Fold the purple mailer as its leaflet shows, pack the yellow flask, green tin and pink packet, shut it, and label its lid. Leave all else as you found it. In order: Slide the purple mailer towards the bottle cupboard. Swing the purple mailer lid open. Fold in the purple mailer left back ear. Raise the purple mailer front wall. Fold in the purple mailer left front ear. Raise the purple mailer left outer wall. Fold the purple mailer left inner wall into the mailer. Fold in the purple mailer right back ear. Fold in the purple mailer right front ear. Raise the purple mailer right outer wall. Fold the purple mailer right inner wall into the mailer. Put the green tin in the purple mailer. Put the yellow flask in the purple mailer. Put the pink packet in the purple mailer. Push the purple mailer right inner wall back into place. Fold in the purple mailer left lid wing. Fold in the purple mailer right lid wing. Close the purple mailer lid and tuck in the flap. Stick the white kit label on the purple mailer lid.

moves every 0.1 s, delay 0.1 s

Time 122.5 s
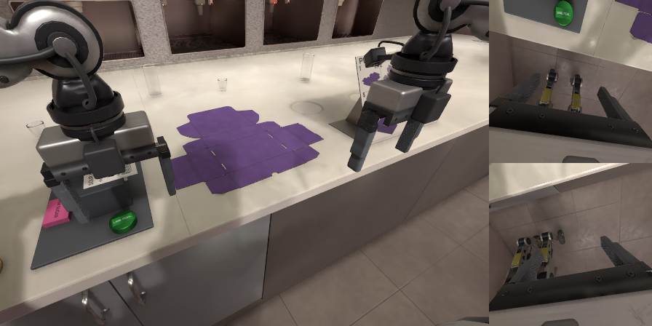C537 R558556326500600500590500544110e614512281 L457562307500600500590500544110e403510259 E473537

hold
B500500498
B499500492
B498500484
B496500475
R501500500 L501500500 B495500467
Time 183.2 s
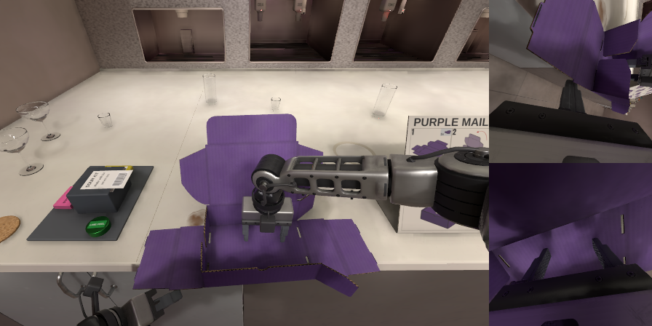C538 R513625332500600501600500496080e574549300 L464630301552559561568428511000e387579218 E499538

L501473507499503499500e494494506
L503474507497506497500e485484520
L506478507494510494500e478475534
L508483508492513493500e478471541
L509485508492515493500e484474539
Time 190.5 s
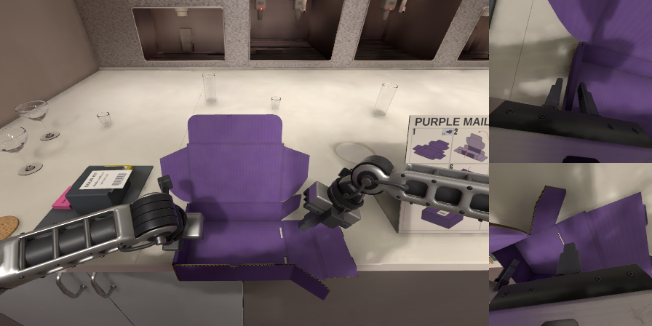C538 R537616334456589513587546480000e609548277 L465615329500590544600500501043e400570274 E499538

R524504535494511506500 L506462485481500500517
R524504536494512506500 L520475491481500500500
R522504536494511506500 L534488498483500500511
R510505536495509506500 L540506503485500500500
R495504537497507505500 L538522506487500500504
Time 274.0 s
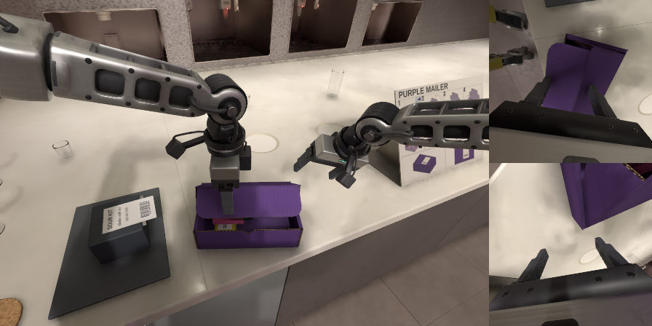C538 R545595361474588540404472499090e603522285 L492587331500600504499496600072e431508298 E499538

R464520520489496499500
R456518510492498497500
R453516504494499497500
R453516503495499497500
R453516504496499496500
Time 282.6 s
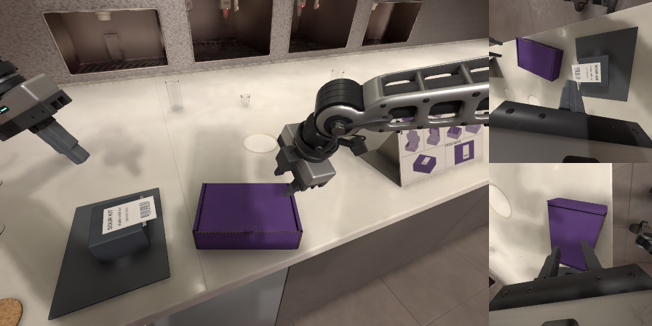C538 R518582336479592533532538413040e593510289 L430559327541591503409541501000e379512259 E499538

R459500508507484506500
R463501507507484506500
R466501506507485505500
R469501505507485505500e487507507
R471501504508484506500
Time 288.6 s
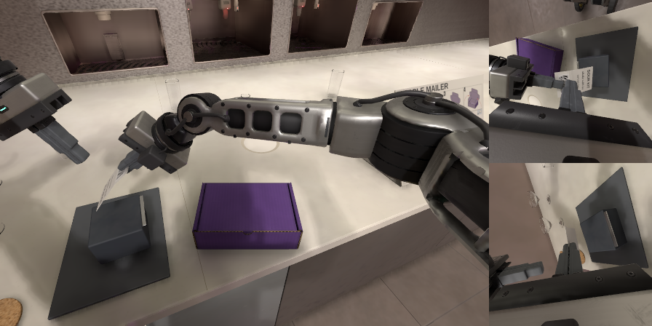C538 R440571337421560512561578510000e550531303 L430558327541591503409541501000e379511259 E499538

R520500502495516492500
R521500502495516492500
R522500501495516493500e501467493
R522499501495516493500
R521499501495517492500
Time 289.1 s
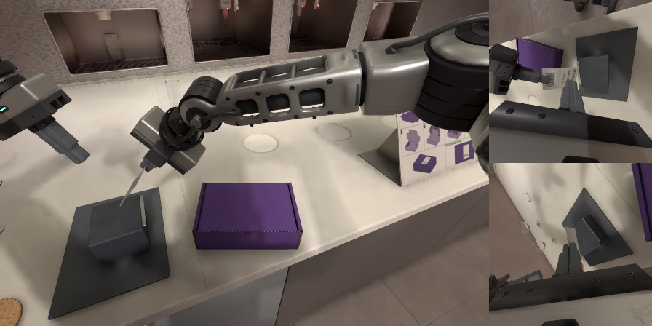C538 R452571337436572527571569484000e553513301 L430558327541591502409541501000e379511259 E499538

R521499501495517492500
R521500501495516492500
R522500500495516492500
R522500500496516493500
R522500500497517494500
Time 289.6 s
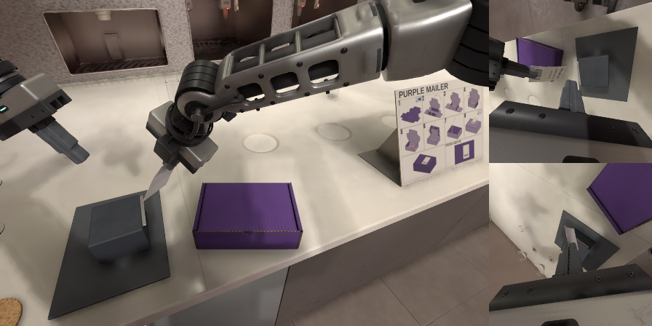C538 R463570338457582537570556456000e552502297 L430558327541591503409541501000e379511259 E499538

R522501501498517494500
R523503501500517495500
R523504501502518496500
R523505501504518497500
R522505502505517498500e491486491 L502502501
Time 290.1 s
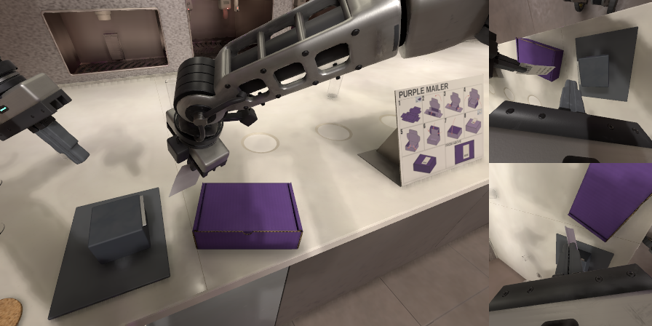C538 R475571338478586546557549434000e550494293 L430558327541591503409541501000e379511259 E499538

R522507502507516498500e489488491 L515510509
R521508501508516499500 L529520518
R521509501509516500500 L537525522
R520508502510516500500 L538525522
R520508502510516500500e490503501 L537525522
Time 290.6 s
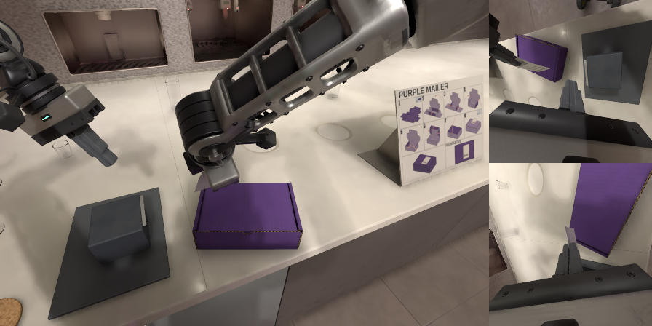C538 R487575339496579561537558427000e545489289 L440565333541591502409541501000e384510268 E499538

R520508502510516500500e496510507 L537525522
R520509501510515500500e498515510 L538525522
R520508501510515500500e498517510 L538525522501500500500
R520508500510515501500e499519510 L537525522
R520507500511515501500e498520510 L537525522
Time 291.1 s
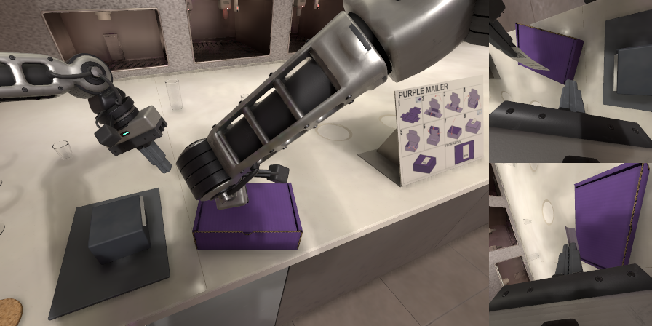C538 R498579340516567573516571432000e543495293 L460579344541591502409541501000e398513285 E499538

R521507500511516500500e495518508 L537525522500500500500
R519507500510515500500e494518507 L534523521
R512505500506509500500e497512505 L521515513
Re499505502 L508505505
hold
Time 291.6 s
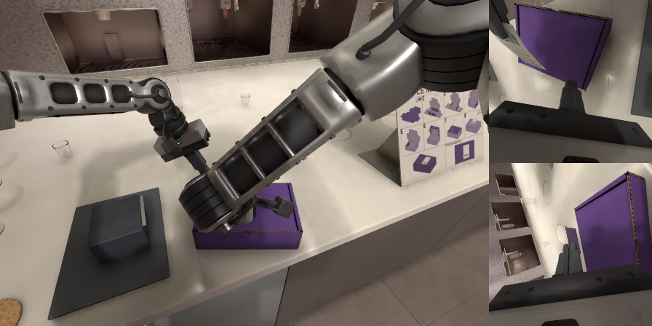C538 R507583339534554577500582443000e541503297 L478591354540591501409540501000e416521296 E499538

hold
hold
hold
R500504501
R499509501e502512505
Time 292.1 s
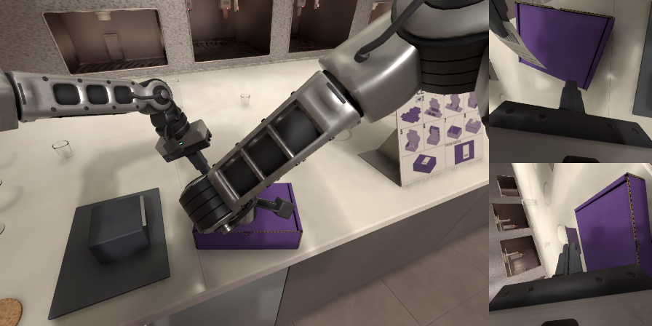C538 R508583339534554577500582443000e541504297 L478591355541591502409541501000e416521297 E499538

R499512502e503517507
R499512502e502516506
R499510502
R499510501
R500510498e500511503
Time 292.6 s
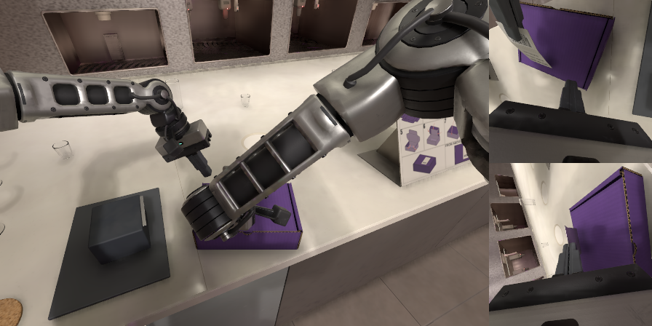C538 R507589340534554577500582443000e542510299 L478591355541591502409541501000e416521297 E499538

R500510494e500512503
R500510493e500513503
R500510493e501513503 L503501500
R500510493e499510502 L520506500500500504500
R500510493e497508501 L538512500500500508500
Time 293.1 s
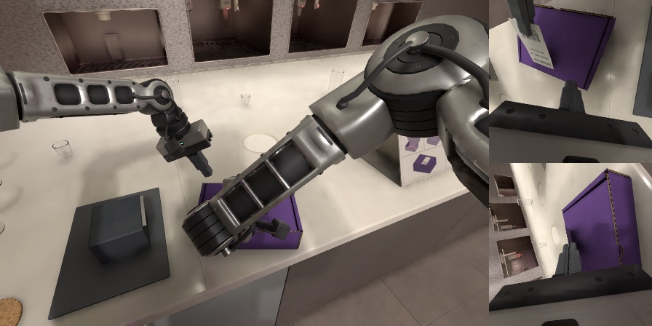C538 R507594337534554577500582443000e542516301 L479591355540592502408540501000e416521297 E499538

R501510494e497508501 L548515500500500510500
R501511495 L547516500500500510500
R500511495 L544515500501500509500
R500511496 L538515500501500508500
R500511496 L529517500500500507500
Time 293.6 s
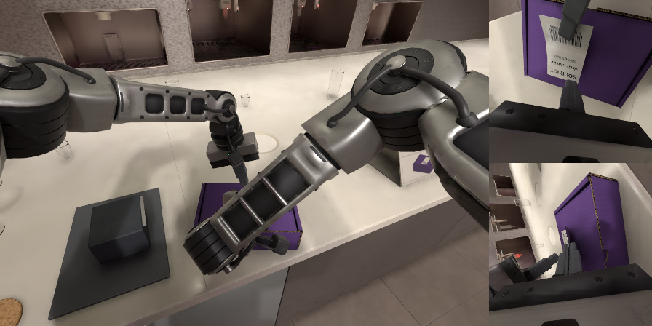C538 R507600334534554577500582443000e540521301 L503600354524597502403524501000e441523302 E499538

R500510497e502513502 L518518501500500505500
R500507498 L508515501500500503500
L502509500
L500506500
R499499500500500500516 L500505500
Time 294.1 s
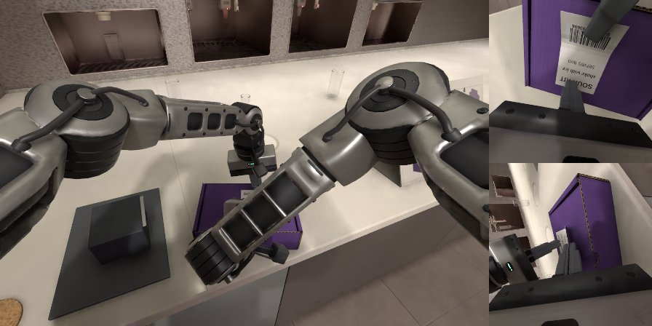C538 R507604333534554577500582443000e540526302 L510607354517598502401517501000e455529302 E499538

R499497502
R499495503 L500504500
R501496497
R501498489
R500500486
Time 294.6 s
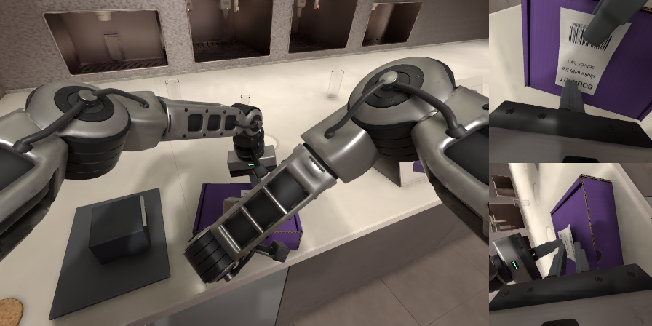C538 R507602333534554577500582443016e541525302 L510607355517598502401517501000e455530302 E499538

R500501485500500500484
R500504485
R500507484 L500504499
R500512483 L500504493
R500515484 L500504487
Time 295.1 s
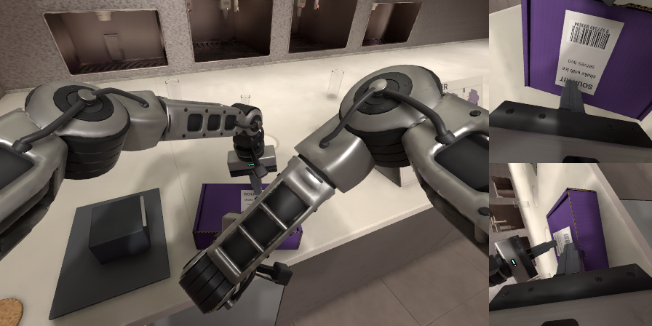C538 R507604324534554577500582443000e539526302 L510607355517598503402517501000e455530302 E499538

R500516487 L500505482
R500518490 L500505481499500500500
R501519499 L500505480
R501518506 L501505480
R501510508 L501505481
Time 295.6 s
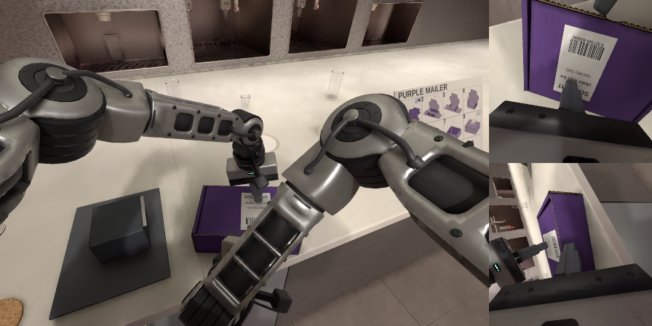C538 R507612319534553578500583444000e535533301 L510607347518598504402517501000e450524303 E499538

R501506507 L501505481
L500505481
L500505480
L500505479
L501505479
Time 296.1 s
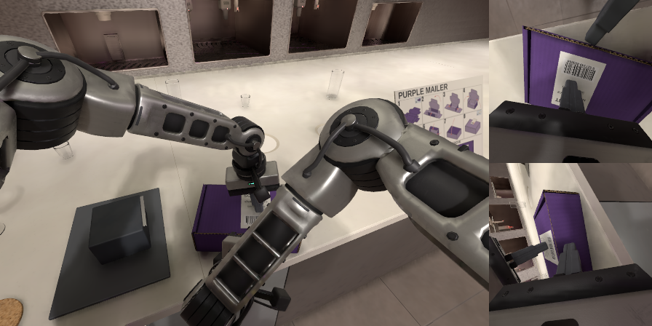C538 R507614320534554577500582443000e535535301 L510607339518598504402518501000e447520302 E499538

L501505479
R502499502499500500530 L501503481e501491498
R508492498498500501500 L500495486
R517482496498499502500 L499485492498500500530
R526473502495496504500 L492480495499500499500
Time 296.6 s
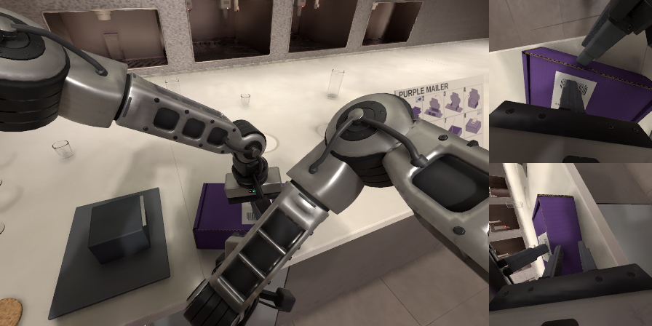C538 R509611319533556576499581441030e537533301 L510605331517598503402517501000e446514301 E499538

R530472506491493506500 L484473501500500498500
R533470509490493508500 L474471502500500496500
R533469509490493508500 L467469502499500495500
R533469509489492507500e577464477 L464468502499500495500
R533469509489492507500e586482467 L464468502500500495500
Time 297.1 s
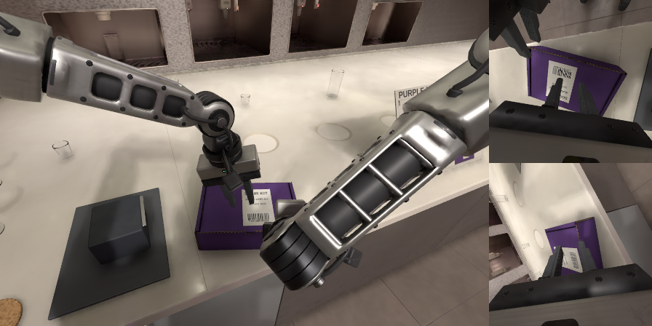C538 R525596322516571569498570428030e566512300 L497590332524597503403524501030e431506297 E499538

R533470508489493508500e588500458 L464469502500501495500
R531472508490493507500e575505454 L466471502499501495500
R519482505494495504500e543503469 L479482502
R507493502 L492494500500500499500
R501500501500500500500
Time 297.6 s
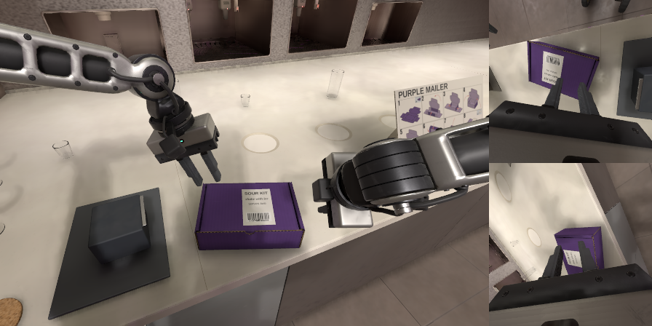C538 R539583325500582557500557418030e604509281 L482577333531595502405531502030e412502289 E499538

hold
hold
hold
hold
hold
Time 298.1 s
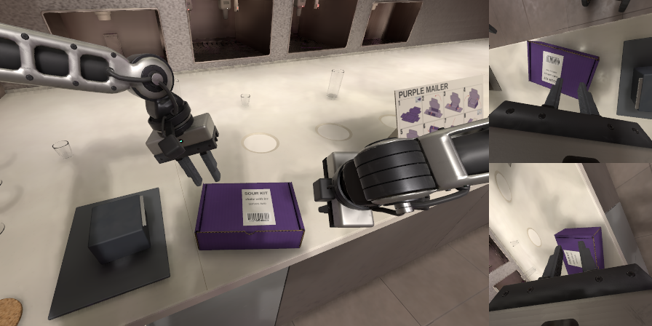C538 R539583325500582558500558418030e604509280 L482577333531595503405531502030e411502289 E499538

hold
hold
hold
hold
hold
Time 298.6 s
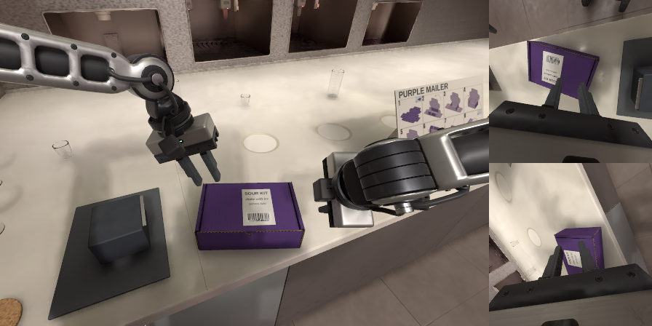C538 R539583325500582558500558418030e604509280 L482577333531595503405531502030e411502289 E499538

done
